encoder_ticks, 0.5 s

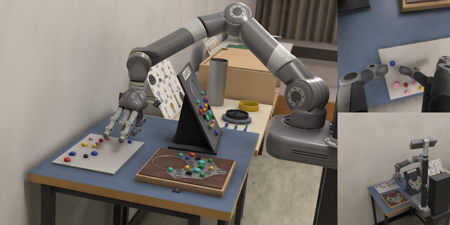R joints 32 53 53 91 -58 65 -67, 666 70 879, 2 14 -99, 18 97 14, 25, tips 0 -25 158, 30 119 162, 0 23 160, -30 125 157. Torso joints 722. Camera 74 1777 1525, 24 -93 -29, -96 -28 8
2416,2652,2655,3084,1391,2788,1288,25,0,-25,158,30,119,162,0,23,160,-30,125,157,722

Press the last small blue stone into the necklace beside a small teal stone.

2416,2653,2651,3088,1388,2777,1296,23,0,-23,158,30,124,157,0,21,160,-30,126,156,722
